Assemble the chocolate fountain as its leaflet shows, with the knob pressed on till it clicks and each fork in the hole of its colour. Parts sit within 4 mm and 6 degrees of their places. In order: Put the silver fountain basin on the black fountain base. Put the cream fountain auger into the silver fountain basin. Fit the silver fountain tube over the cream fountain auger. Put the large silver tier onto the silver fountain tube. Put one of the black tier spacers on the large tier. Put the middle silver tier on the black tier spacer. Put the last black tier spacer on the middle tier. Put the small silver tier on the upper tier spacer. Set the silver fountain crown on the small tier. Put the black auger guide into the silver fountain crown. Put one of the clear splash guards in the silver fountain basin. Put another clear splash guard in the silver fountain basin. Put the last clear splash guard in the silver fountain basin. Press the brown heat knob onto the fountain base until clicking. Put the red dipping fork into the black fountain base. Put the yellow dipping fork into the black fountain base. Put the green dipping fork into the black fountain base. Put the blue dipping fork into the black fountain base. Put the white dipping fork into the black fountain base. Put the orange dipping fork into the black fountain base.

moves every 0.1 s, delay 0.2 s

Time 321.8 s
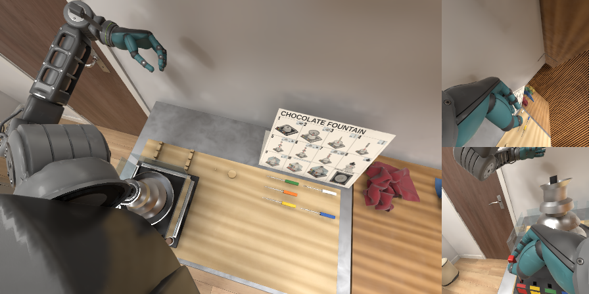C568 R397671244428565524528496596006t515531624i515561626m507545565r490542557e464618132 L457598353552534421417500445014t515468624i521439625m504439625r487439622e382608297 E557568

Rr500499506
Rt500501500i500499500m499500502
Rm500500502r500499503
Rm500500502
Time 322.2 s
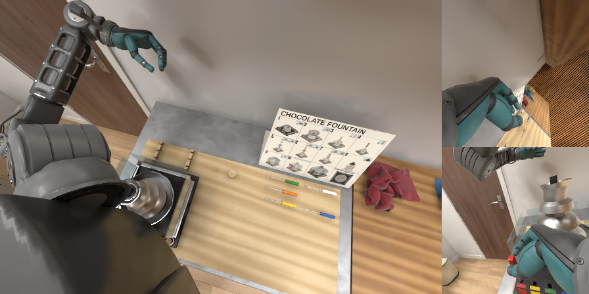C568 R397671244428565524528496596012t515528625i515567626m506543571r490540564e464618132 L457598353552534421417500445014t515468624i521439625m504439625r487439622e382608297 E557568

Rm500500503r500500501
Rm500500502
R500497500t500498500i500502500 L500500500500499500500
R500491500 L499500500500497500500
R503487499i500501500 L498500499500495500500
R507486499 L497501498500492500500
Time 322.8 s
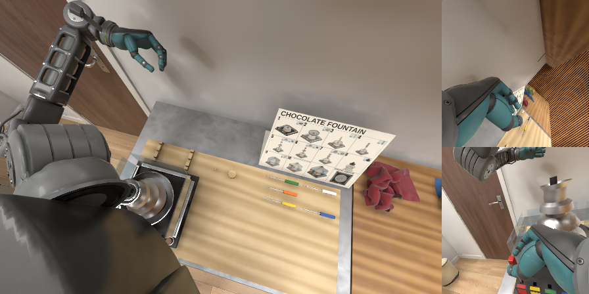C568 R397670244428565524528496596012t515528624i515567625m506543574r490540566e464618132 L457598353553534422417500444014t515468624i521439625m504439625r487439622e382608297 E557568

R519487500500500499500 L495501497500488500500
R535488501e526515492 L492502495500485500500
R547490502 L487502491500484500500
R552491502 L481501487500483500500
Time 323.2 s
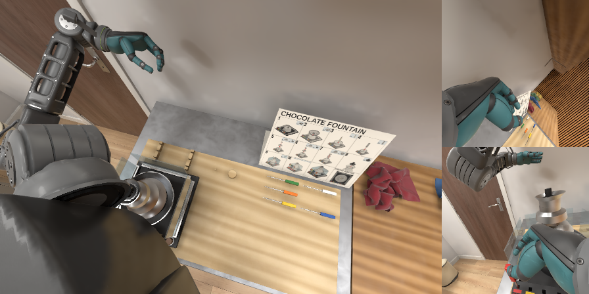C568 R403664244428565524528496596013t515526624i515567625m506544574r490540566e466618129 L456599352563534430426500433014t515468624i521439625m504439625r487439622e381610290 E557568

R552492503500499499500 L474500482500483500500e508516450
R552493503 L470499478500484500500e513516448
R553495504499500499500 L472498478500485499500
R552495505499500499500 L475498481500487500500
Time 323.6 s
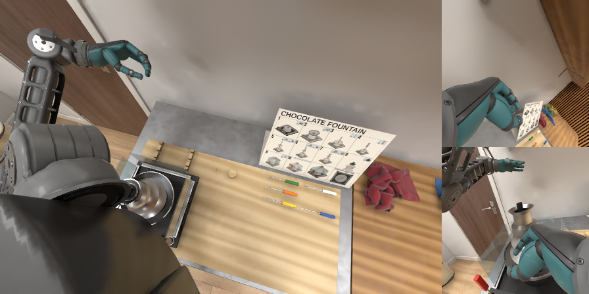C568 R425661245429566523528496596014t515526624i515567625m506544574r490540566e482627126 L447599346579534449446500416014t515468624i521439625m504439625r487439622e381615271 E557568

R551496507 L481498486500491500500
R552497509500500499500 L488498491500494500500
R552499510e544511509 L494499495500497500500
R551500511499500499500 L497500498
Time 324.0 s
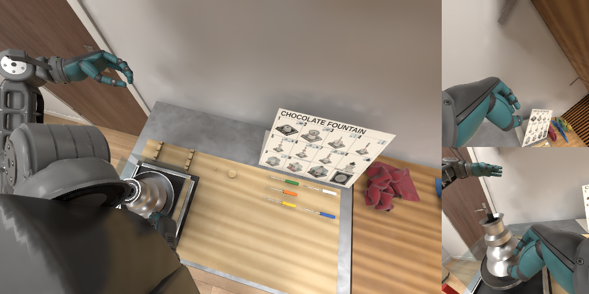C568 R448660248430567523528497596014t515526624i515567625m506544574r490540566e499633127 L438598339587534464461500408014t515468624i521439625m504439625r487439622e386617252 E557568

R551502514
R549503516
R549506516500499499500
R549507518
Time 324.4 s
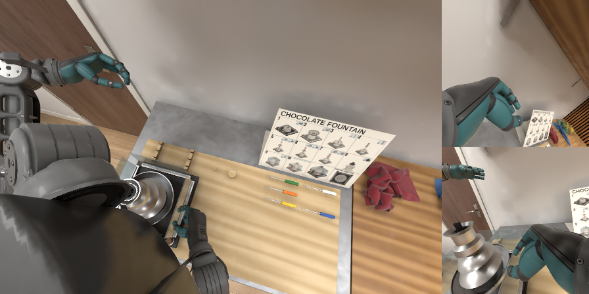C568 R471661254431569522528498596014t515526624i515567625m506544574r490540566e517637131 L437598339587534465463500407014t515468624i521439625m504439625r487439622e387616249 E557568

R549509519499500499500
R547510519
R547511518
R549511516499500499500
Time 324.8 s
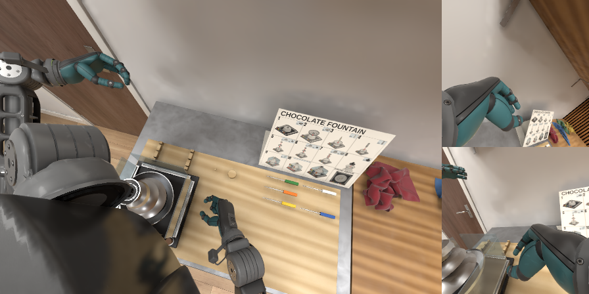C568 R495665263432570521528498596014t515526624i515567625m506544574r490540566e537637141 L437598339587534465463500407014t515468624i521439625m504439625r487439622e387616249 E557568

R550511513
R550512510499500499500
R550513507
R550513504499500499500
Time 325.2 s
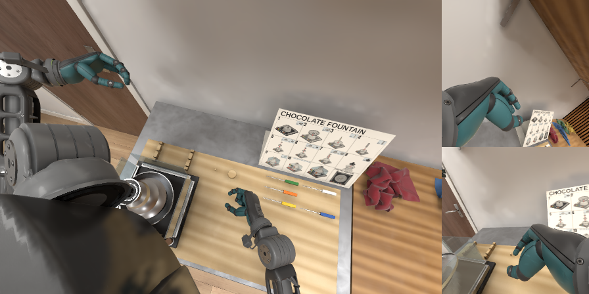C568 R514670269432571520528499596014t515526624i515567625m506544574r490540566e547635145 L437598339587534465463500407014t515468624i521439625m504439625r487439622e387616249 E557568

R549515501
R549518499499500499500
R548520497
R547522497499500499500
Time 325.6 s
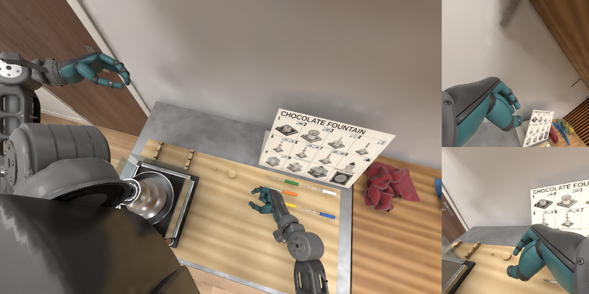C568 R537677270433572519528500596014t515526624i515567625m506544574r490540566e556631148 L437598339587534465463500407014t515468624i521439625m504439625r487439622e387616249 E557568

R547523496
R546524495500500499500
R546525495500500498500
R545526495
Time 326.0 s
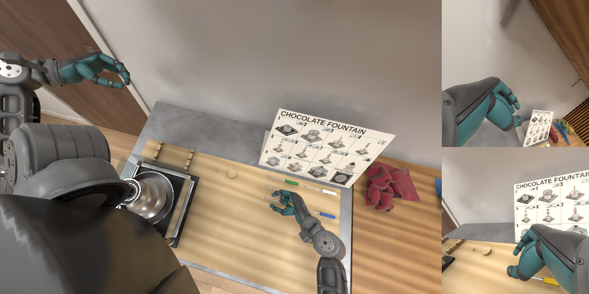C568 R558686269434573518528501596014t515526624i515567625m506544574r490540566e560629152 L437598339587534465463500407014t515468624i521439625m504439625r487439622e387616250 E557568

R542524495 L500500500
R536521495499499499500
R528516497
R519511499500500499500
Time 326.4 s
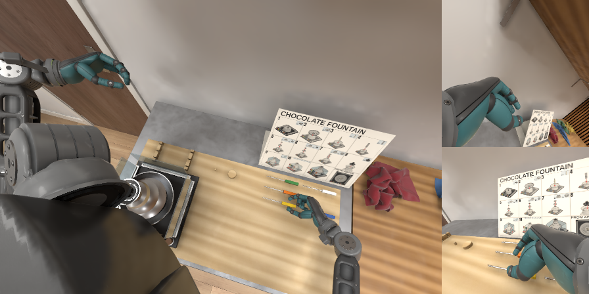C568 R579698266435574517528502596014t515526624i515567625m506544574r490540566e562629163 L437598338587534465463500407014t515468624i521439625m504439625r487439622e387616249 E557568

R511507499
hold
hold
hold
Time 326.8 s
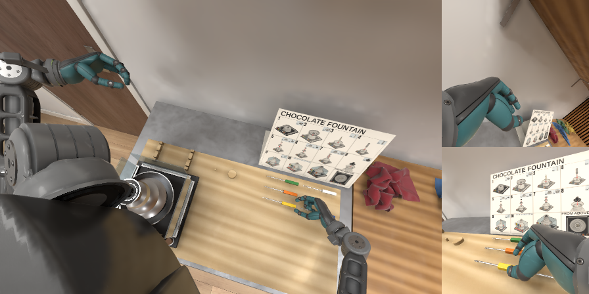C568 R584702265436575517527501596014t515526624i515567625m506544574r490540566e563629168 L437598338587534465463500407014t515468624i521439625m504439625r487439622e387616249 E557568

hold
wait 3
R500504500
R499509500
R499514501
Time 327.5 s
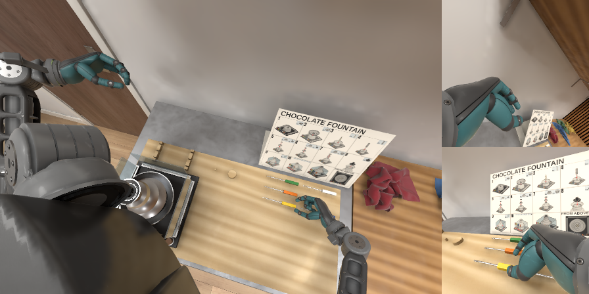C568 R584702265436575517528502596014t515526624i515567625m506544574r490540566e563629168 L437598339587534465463500407014t515468624i521439625m504439625r487439622e387616249 E557568

R499517501500500499500
R500515501
R501512500
R501507500
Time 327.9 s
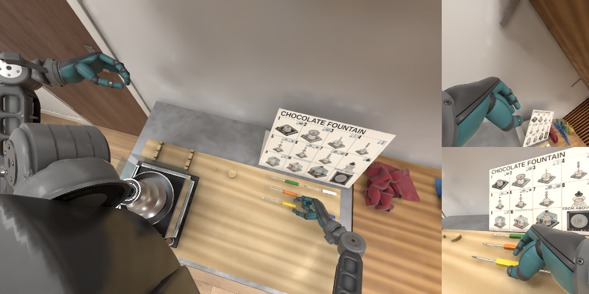C568 R584707265436575517527501596014t515526624i515567625m506544574r490540566e562630172 L437598339587534465463500407014t515468624i521439625m504439625r487439622e387616249 E557568

hold
hold
hold
R499500500t499505500i500496500
hold
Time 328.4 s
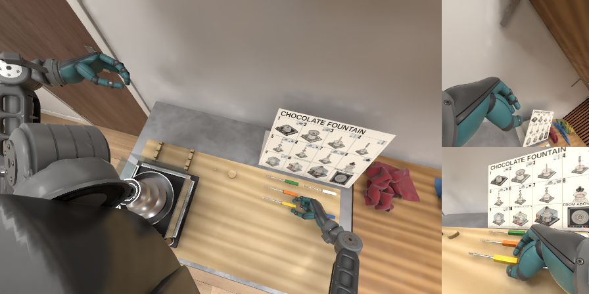C568 R584710265437576517527502596014t516526624i515567625m506544574r490540566e561630175 L437598339587534465463500407014t515468624i521439625m504439625r487439622e387616249 E557568

Ri500496500
R500500500t499505500i500495500
Rt499505500
Rt499505500i500495500
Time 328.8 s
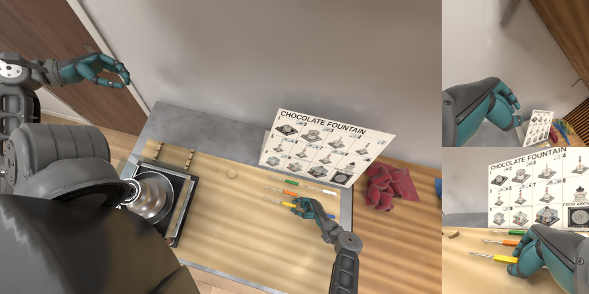C568 R584710265437576517527502596008t516530625i515563625m506544574r490540566e561630174 L437598339587534465463500407014t515468624i521439625m504439625r487439622e387616249 E557568

Rt499506500i500495500
Rt499506499i500495500
Rt499504499i500497499
Rt500509497i501492497m500500498r500500499
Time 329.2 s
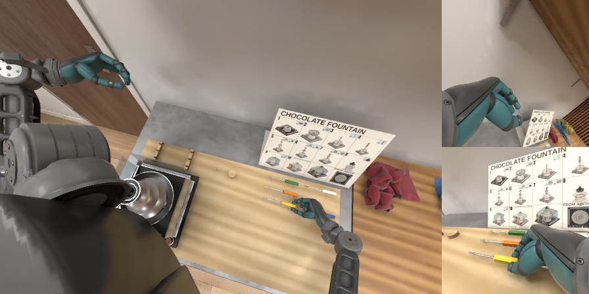C568 R584710265437576517527502596003t516533625i516559626m506544574r490540566e561630174 L437598339587534465463500407014t515468624i521439625m504439625r487439622e387616249 E557568

Rt500512496i502490496m500500497r500500497
Rt500508498i501494498
Rt500507498m500500497r500500497
Rm500500497r500500497
Rm500500497
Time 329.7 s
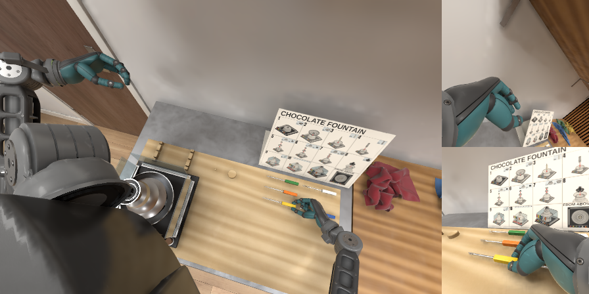C568 R584710265437576517527502596001t516534625i516558626m506544572r490540564e561630174 L437598339587534465463500407014t515468624i521439625m504439625r487439622e387616249 E557568

Rm500500497r500500497
hold
R500498500m500500497r500501498
R500494500
R497489500500500499500e504497486
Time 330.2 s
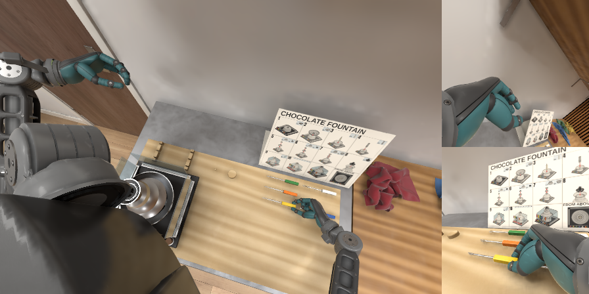C568 R584710265437576517527502596001t516534625i516558626m506544567r490540559e561630174 L437598339587534465463500407014t515468624i521439625m504439625r487439622e387616249 E557568

R493485500499499496500
R485480499497498492500
R476475500496498489500t501508498i501493498r500501499
R469472500496497486500
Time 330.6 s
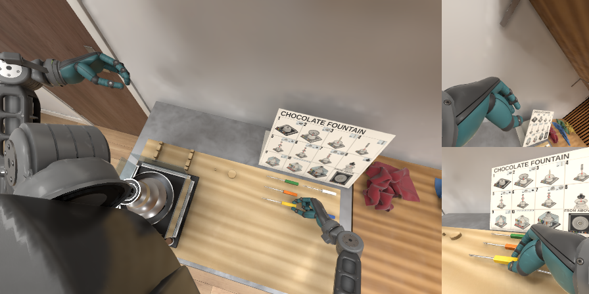C568 R582705265440579515527501596001t516534625i516558626m506544566r490541559e562629169 L437598339587534465463500407014t515468624i521439625m504439625r487439622e387616249 E557568

R467471500496496484500t501509497i501492497m500501499
R467471501497496485500t501510496i502490496m500501498r500501499
R469471503497496486500t501512496i502488496
R475475503497497487500t501513496i502487496m500500498r500501499
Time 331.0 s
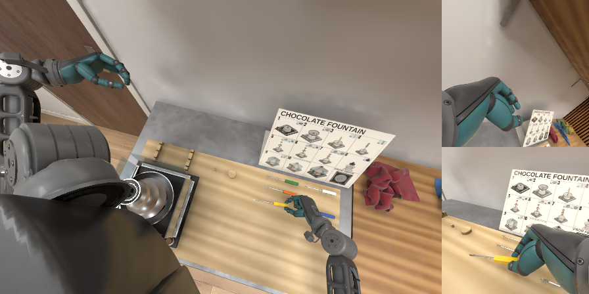C568 R570693265458590508522501598001t516535625i516558625m506545565r490542558e566625155 L437598339587534465463500407014t515468624i521439625m504439625r487439622e387616249 E557568

R483480502498497488500t501514495i502486495
R489486500499498491500r500500499
R493491500499499494500
R496495500t501510497i502491496
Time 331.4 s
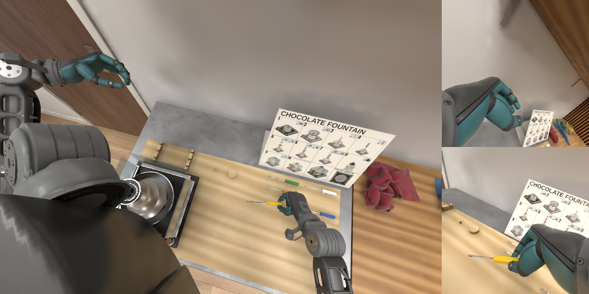C568 R560683266475597504517500599001t516535624i516558625m507545563r490543557e567624151 L437598339587534465463500407014t515468624i521439625m504439625r487439622e387616249 E557568

Rt501506498i501495498
Rm500500501r500500501
hold
Rt501506499m500500502
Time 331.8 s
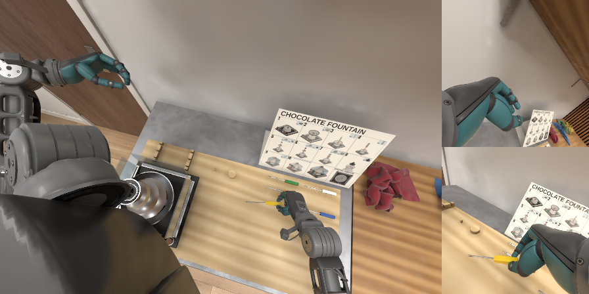C568 R559681266479598503516500599002t516535624i516558625m507545563r490543556e566624151 L437598339587534465463500407014t515468624i521439625m504439625r487439622e387616249 E557568

B498502497
B491510487
R499500500 B481521473
R496501501500500500500 B472531460
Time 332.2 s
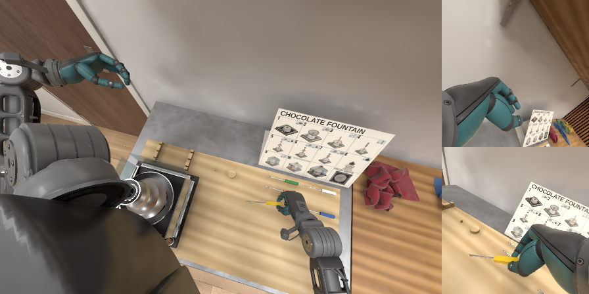C568 R559681266479598503517501599002t516534624i516558625m507545565r490543557e566624151 L437598339587534465463500407014t515468624i521439625m504439625r487439622e387616249 E557568

B464537451
Rr500499501 B459540446
B456540444
B457536447
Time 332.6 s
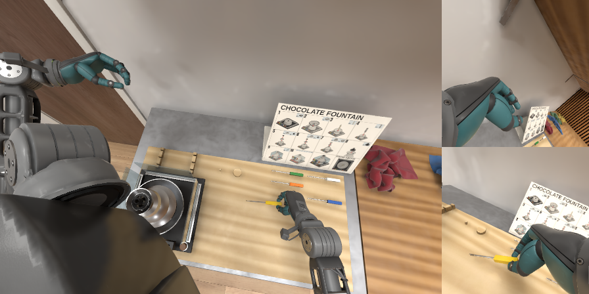C568 R550682262479598504521501598002t516534625i516558625m507545565r490543557e553625148 L431599340586534461459500409014t515468624i521439625m504439625r487439622e378617254 E557568

B461529453
R502499500 B468521463
B479514475
B491506489
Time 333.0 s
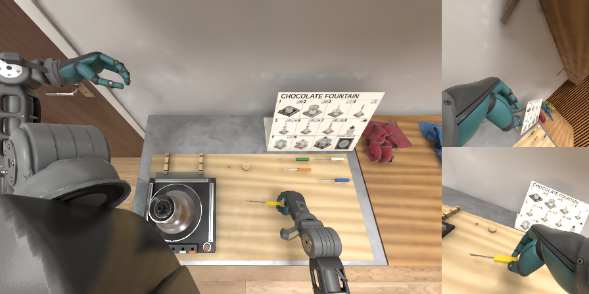C568 R553684265479598503517500599002t516534625i516558625m507545565r490542558e563627152 L432601339587534464462500408014t515468624i521439625m504439625r487439622e383619249 E557568

hold
hold
hold
hold
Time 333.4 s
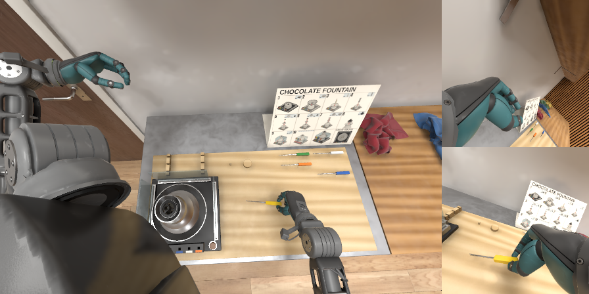C567 R555682266479598503518501598002t516534625i516558625m507545565r490542558e561625151 L434599340587534464462500408014t515468624i521439625m504439625r487439622e383617251 E557568

hold
hold
hold
R495498501500500498500
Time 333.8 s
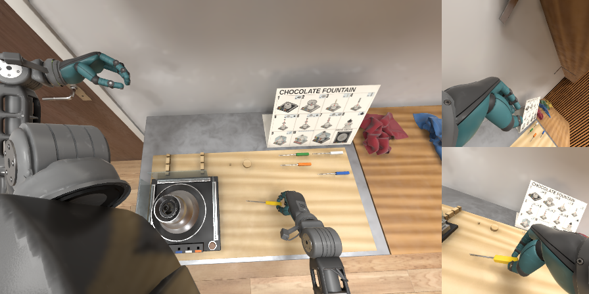C568 R554682266479598503518501598002t516534625i516558625m507545565r490542558e561625151 L433599340587534464462500408014t515468624i521439625m504439625r487439622e382617251 E557568

R490494501499499495500
R481491503499498491500
R474487505499498488500
R467486504499497485500
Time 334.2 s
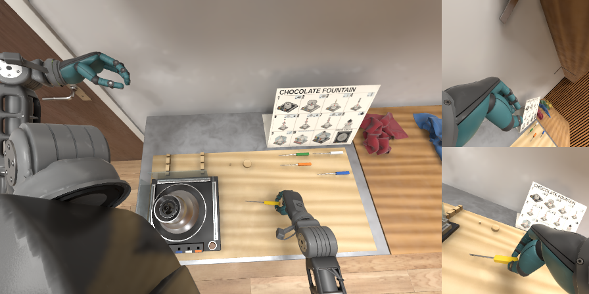C568 R552681266484599502517501599002t516534625i516558625m507545565r490542558e560625151 L433599340587534464462500408014t515468624i521439625m504439625r487439622e382617251 E557568

R463486502499497483500t501507498i501493498
R462488498499497482500t501509497i501491497r500500499
R463490493499497482500t501510497i501490497m500500499r500501499
R465492486500497482500t502511496i502488496
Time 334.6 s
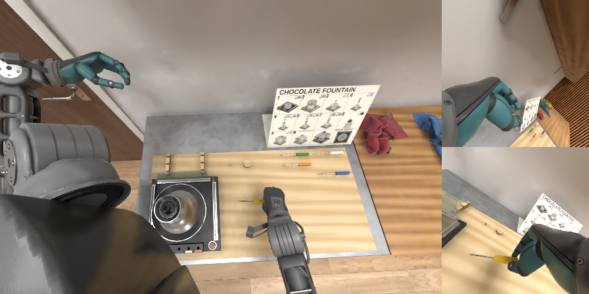C568 R537675267507600501512498599002t516534625i516558625m507545565r490542558e556630155 L433599340587534464462500408014t515468624i521439625m504439625r487439622e382617251 E557568

R466493480500497481500t501512496i502487496m500500498r500501499
R467495475500497481500t501514496i502486495
R468496471500497482500
R468497467501497482500
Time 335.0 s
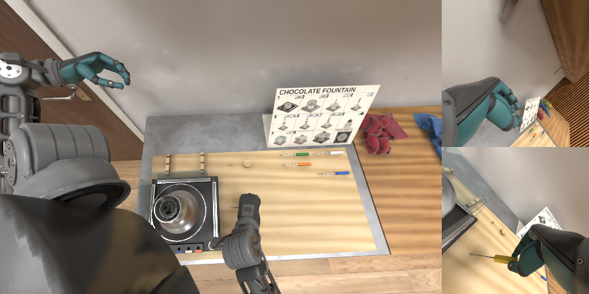C568 R521671259537593502505496600001t516535624i516558625m507545563r490543556e546636155 L433599340587534464462500408014t515468624i521439625m504439625r487439622e382617251 E557568

R467496463501498481500e483505486
R466495460501498482500e483504486
R466494459501498484500e482503484
R466492458501498486500e481503484
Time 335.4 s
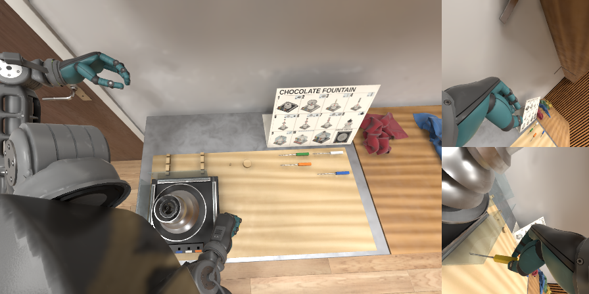C568 R509668246558581505500494600001t516535625i516558625m507545563r490543556e540638150 L433599340587534464462500408014t515468624i521439625m504439625r487439622e382617251 E557568

R465490460500499489500e479503486
R461489466500499492500e473505489
R456488473500499495500e461505485
R452490481e449504483
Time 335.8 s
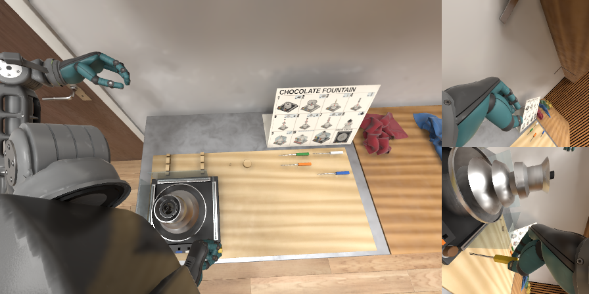C568 R494664228572569509495492600001t516535625i516558625m507545563r490543556e532639143 L433599340587534464462500408014t515468624i521439625m504439625r487439622e382617251 E557568

R448493489t501512496i502488496e446503490
R447496497t500507498i501492498e445501496
R447498503i501493498m500500501e445498500
R446501505t500506498i501493498
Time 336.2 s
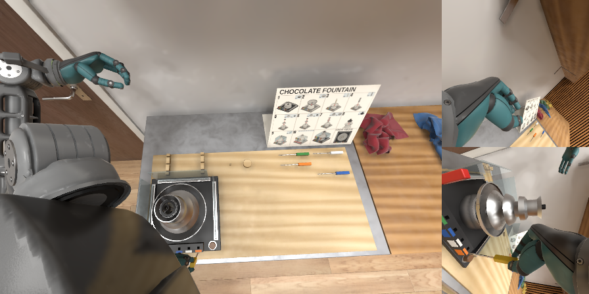C568 R469659221574567510494492599001t516535625i516558626m507545563r490543556e506640138 L433599340587534464462500408014t515468624i521439625m504439625r487439622e382617251 E557568

R447502507i501492497r500499501
R451503509t501508498i502491497e451490507
R457504509499500500500t501510497i502490496r499500500e451483497
R471506505t501512496i502489496m500500499e468487497
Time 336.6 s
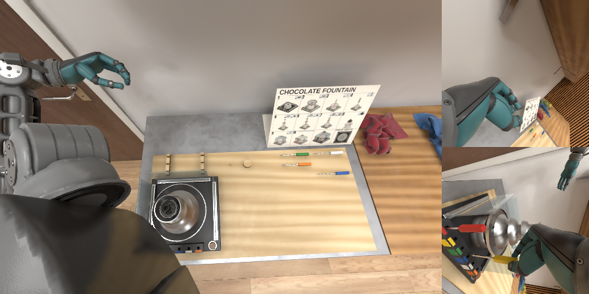C568 R449659224574566510494492599002t516534625i516558625m507545564r490543557e490640141 L433599340587534464462500408014t515468624i521439625m504439625r487439622e382617251 E557568

R488508503t501513496i501488496r500501499
Rt501512496i501489496
R500502500t501507498i501493498
Rt501506498i501494498m500500501
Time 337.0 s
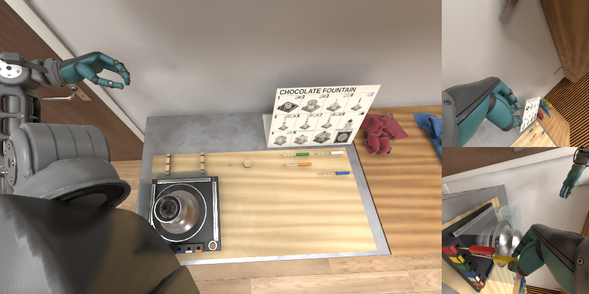C567 R439662226574566510494492600001t516535624i516558625m507545563r490543556e476635141 L433599340587534464462500408014t515468624i521439625m504439625r487439622e382617251 E557568

Rr500499501
Rm500500502
hold
hold
R500500500499500500500
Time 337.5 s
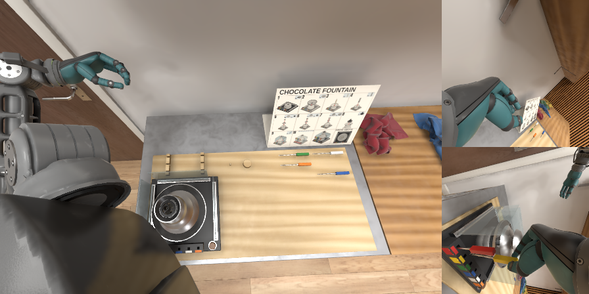C567 R438662226574567510493492599002t516534624i516558625m507545564r490542557e476635141 L433599340587534464462500408014t515468624i521439625m504439625r487439622e382617251 E557568

R501500501498500500500
R501499501496500501500
R500500502495500501500
R500501501496500501500
R500502500
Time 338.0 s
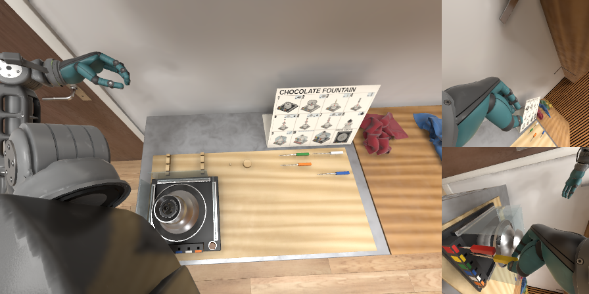C568 R439662226574567508493496600002t516534624i516558625m507545565r490542557e475635141 L433599340587534464462500408014t515468624i521439625m504439625r487439622e382617251 E557568

R500502500
hold
hold
hold
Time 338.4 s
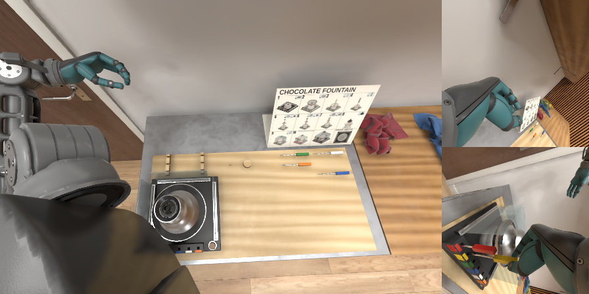C568 R439663226573568505493499600002t516534624i516558625m507545565r490542557e474634141 L433599340587534464462500408014t515468624i521439625m504439625r487439622e382617251 E557568

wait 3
R500500499
hold
R501501499
hold
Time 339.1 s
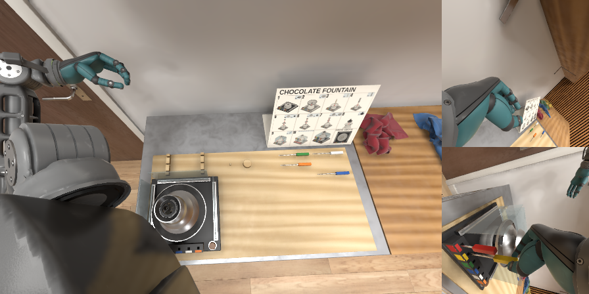C567 R439663226573568505493499600002t516534624i516558625m507545565r490542557e474634141 L433599340587534464462500408014t515468624i521439625m504439625r487439622e382617251 E557568

R500502500
R499503500
R500503501t500506499i501493498r500500501
R500503501
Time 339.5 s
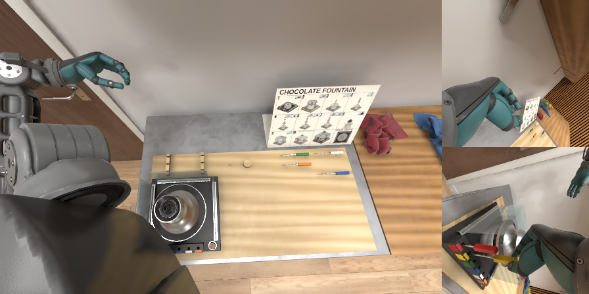C568 R439663226573568505493499600002t516534624i516558625m507545565r490542557e475634141 L433599340587534464462500408014t515468624i521439625m504439625r487439622e382617251 E557568

R500502500
hold
hold
hold
hold
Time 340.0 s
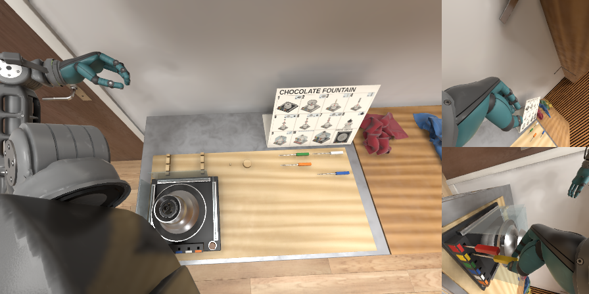C567 R439664226573568505493499600002t516534625i516558625m507545565r490542558e475634141 L433599340587534464462500408014t515468624i521439625m504439625r487439622e382617251 E557568

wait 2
R500502500
R500504500499499499500
R500508501498498499500
R500512501499497500500
R500514498
R500515496501500500500
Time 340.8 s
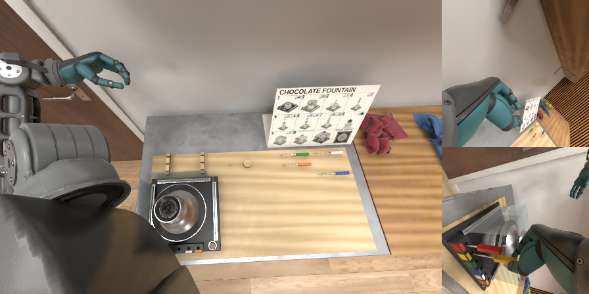C568 R439666226574568505492501600002t516534625i516558625m507545565r490542558e475635141 L433599340587534464462500408014t515468624i521439625m504439625r487439622e382617251 E557568

R500513497
R500509499
R500504500
hold
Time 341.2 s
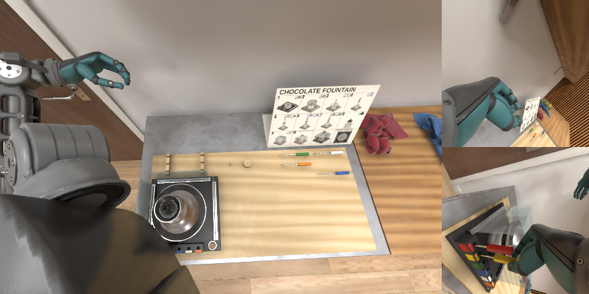C568 R439672225573568507491500600002t516534625i516558625m507545565r490542558e477635141 L433599340587534464462500408014t515468624i521439625m504439625r487439622e382617251 E557568

Rt500508497i501492497
Rt501510497i502491497m500500499r500500499
Rt501511496i502489496
Rt500506498i501494498
hold
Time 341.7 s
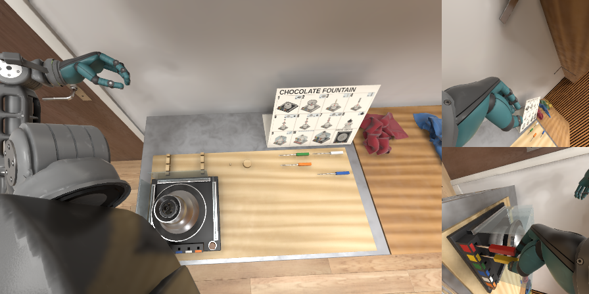C567 R439673225573568507491500600002t516534625i516558625m507545565r490542558e477635141 L433599340587534464462500408014t515468624i521439625m504439625r487439622e382617251 E557568

Rm500500501
Rt501505499i501495499
Rt500502500i500498500m499500500
Rt500499500i500501500m500500499
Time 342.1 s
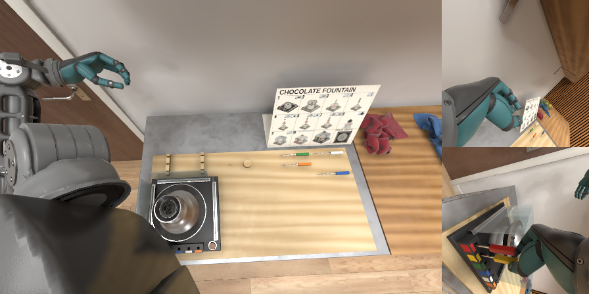C568 R439673225573568507491500600002t516534624i516558625m507545564r490542557e477635141 L433599340587534464462500408014t515468624i521439625m504439625r487439622e382617251 E557568

Rt500497500i500503500
Rt500495500i499505500
Rt500495500i499507500m500501503r500499504
Rt500497500i499505500m500499507r500498506
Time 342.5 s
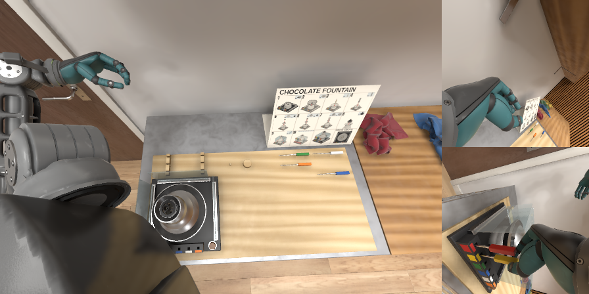C568 R439673225573568507491500600005t515532625i516560625m507545564r490542557e477635141 L433599340587534464462500408014t515468624i521439625m504439625r487439622e382617251 E557568

Rm500499504r500498506
Rm500497505r500499505
Rm499499504
Rm499500505r500500502
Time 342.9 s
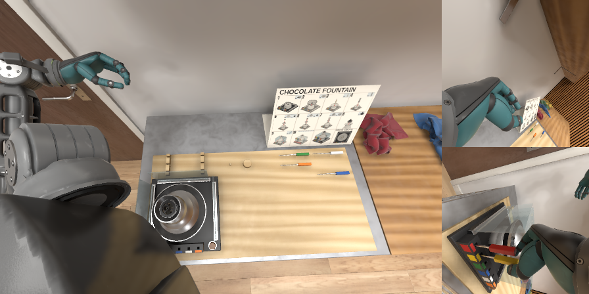C568 R439674225573568507491500600012t515528625i515566626m507544569r490540563e477635141 L433599340587534464462500408014t515468624i521439625m504439625r487439622e382617251 E557568

Rm500500502
Rm500501502r500500501
R500499500
R500495500
R500490500
